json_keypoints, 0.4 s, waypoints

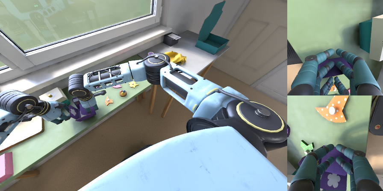R 492 102 35, 21 15 -96, -98 -1 -22, 3, tips 19 -10 132, 19 10 131, -19 10 131, -19 -10 131. L 492 228 53, 23 -6 -97, 97 0 23, 3, tips 19 9 131, 19 -10 131, -19 -10 131, -19 10 131. Base. Camera 117 -33 530, 50 -27 -82, -48 -88 0
{"right": {"points": [466.6, 83.8, 151.0, 503.8, 102.3, 37.8, 481.0, 102.0, 32.7], "thumb": [18.8, -9.7, 131.6], "index": [18.6, 9.8, 131.2], "middle": [-18.6, 9.5, 131.0], "ring": [-18.6, -9.7, 131.3]}, "left": {"points": [464.9, 235.2, 169.7, 503.1, 227.9, 55.7, 480.9, 227.8, 50.5], "thumb": [18.6, 9.5, 131.1], "index": [18.6, -9.6, 131.2], "middle": [-18.6, -9.7, 131.2], "ring": [-18.6, 9.8, 131.4]}, "base": [0.0, 0.0, 0.000]}

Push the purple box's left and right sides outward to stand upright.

{"right": {"points": [465.8, 60.8, 143.4, 503.4, 58.8, 28.9, 480.7, 58.6, 23.8], "thumb": [18.8, -10.2, 131.7], "index": [18.6, 10.7, 131.5], "middle": [-18.6, 11.1, 131.3], "ring": [-18.6, -9.6, 131.3]}, "left": {"points": [465.3, 223.8, 171.8, 503.6, 216.7, 57.8, 481.3, 216.6, 52.6], "thumb": [18.6, 9.5, 131.6], "index": [18.6, -9.9, 131.4], "middle": [-18.6, -10.0, 131.3], "ring": [-18.6, 10.1, 131.5]}, "base": [-0.1, 0.2, 0.000]}
